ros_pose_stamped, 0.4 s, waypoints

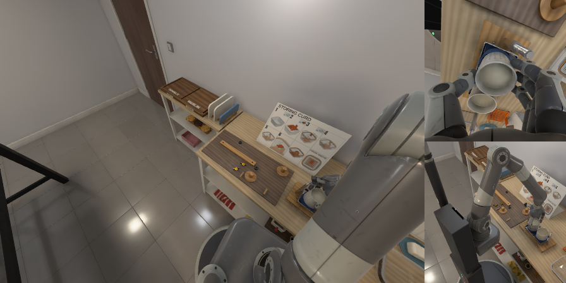R 470 -118 117, 0 0 -100, 99 15 0, 75, tips 0 -48 176, 30 38 177, 0 50 178, -30 41 178. Base. Camera 3 198 836, 51 34 -79, 55 -83 0
pose: {position: {x: 0.4698, y: -0.1183, z: 0.1172}, orientation: {x: -0.652, y: -0.758, z: 0.000, w: 0.001}}
gripper: {position: 0.0750}
thumb: {thumb_x: 0.0000, thumb_y: -0.0482, thumb_z: 0.1756}
index: {index_x: 0.0303, index_y: 0.0385, index_z: 0.1772}
middle: {middle_x: 0.0000, middle_y: 0.0501, middle_z: 0.1779}
ring: {ring_x: -0.0303, ring_y: 0.0411, ring_z: 0.1777}
base: {forward: 0.0000, left: 0.0000, turn_left: 0.000}

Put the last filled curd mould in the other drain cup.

pose: {position: {x: 0.4694, y: -0.1190, z: 0.1017}, orientation: {x: -0.652, y: -0.758, z: 0.000, w: 0.000}}
gripper: {position: 0.0602}
thumb: {thumb_x: 0.0000, thumb_y: -0.0205, thumb_z: 0.1697}
index: {index_x: 0.0303, index_y: 0.0282, index_z: 0.1752}
middle: {middle_x: 0.0000, middle_y: 0.0283, middle_z: 0.1750}
ring: {ring_x: -0.0303, ring_y: 0.0267, ring_z: 0.1749}
base: {forward: 0.0001, left: 0.0000, turn_left: 0.000}
